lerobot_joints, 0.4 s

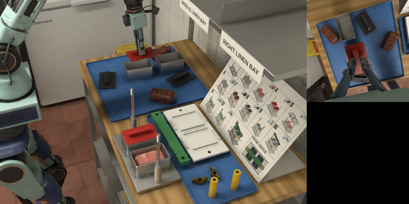R joints -2 33 20 97 -17 47 29, 553 144 154, 11 0 -99, -1 -100 0, 17. Torso joints 422. Base. Camera 102 -1122 970, 29 72 -64, 93 -37 0
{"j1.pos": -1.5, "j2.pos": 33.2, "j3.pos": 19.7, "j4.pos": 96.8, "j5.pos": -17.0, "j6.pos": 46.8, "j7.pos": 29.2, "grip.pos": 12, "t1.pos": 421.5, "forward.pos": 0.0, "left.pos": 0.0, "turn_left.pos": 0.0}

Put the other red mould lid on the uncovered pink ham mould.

{"j1.pos": 13.8, "j2.pos": 28.0, "j3.pos": 21.4, "j4.pos": 104.4, "j5.pos": -15.2, "j6.pos": 44.3, "j7.pos": 15.7, "grip.pos": 8, "t1.pos": 420.8, "forward.pos": -0.1, "left.pos": 0.0, "turn_left.pos": 0.0}
